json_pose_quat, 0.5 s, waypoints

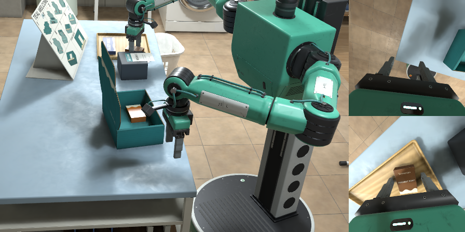R 359 -591 20, 0 0 -100, 69 72 0, 77. L 618 281 144, 0 0 -100, -18 -98 0, 70. Camera 1211 1299 993, -42 -73 -54, -89 45 8
{"right": {"position": [0.359, -0.591, 0.020], "rotation": [0.002, -0.371, -0.929, -0.002], "gripper": 0.077}, "left": {"position": [0.618, 0.281, 0.144], "rotation": [0.000, 0.996, -0.088, 0.001], "gripper": 0.070}}

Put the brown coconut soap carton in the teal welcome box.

{"right": {"rotation": [0.001, -0.372, -0.928, -0.002], "gripper": 0.042}}
